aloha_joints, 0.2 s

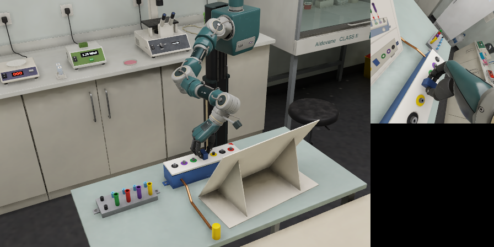R joints 43 59 -32 67 27 -104 89, 487 -595 93, -13 5 -99, -21 -98 -2, 17, tips 16 30 124, 24 63 125, 6 62 125, -10 43 56, -22 42 51. Torso joints 749. Base. Camera 1492 -1436 968, -70 52 -49, 62 79 -4
[0.759, 1.024, -0.564, 1.167, 0.476, -1.822, 1.548, 0.18, 0.016, 0.030, 0.124, 0.024, 0.063, 0.125, 0.006, 0.062, 0.125, -0.010, 0.043, 0.056, -0.022, 0.042, 0.051, 0.749, 0.000, 0.000, 0.000]

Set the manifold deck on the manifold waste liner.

[0.758, 1.021, -0.565, 1.160, 0.473, -1.816, 1.547, 0.02, 0.016, 0.047, 0.119, 0.023, 0.055, 0.123, 0.006, 0.053, 0.121, -0.011, 0.042, 0.056, -0.022, 0.042, 0.051, 0.749, 0.000, 0.000, 0.000]
